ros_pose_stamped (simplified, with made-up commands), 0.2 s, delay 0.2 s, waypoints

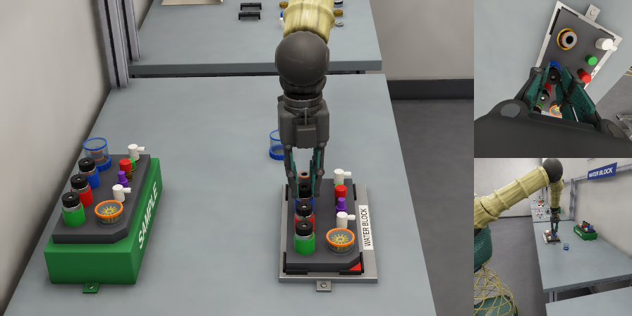R 772 -73 954, 0 1 -100, -94 35 0, 23. Camera 1275 919 1684, -31 -80 -52, -92 39 -5
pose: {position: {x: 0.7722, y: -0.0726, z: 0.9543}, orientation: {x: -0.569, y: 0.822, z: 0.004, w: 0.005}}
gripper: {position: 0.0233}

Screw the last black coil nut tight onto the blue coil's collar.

pose: {position: {x: 0.7718, y: -0.0727, z: 0.9536}, orientation: {x: -0.156, y: 0.988, z: 0.005, w: 0.001}}
gripper: {position: 0.0187}
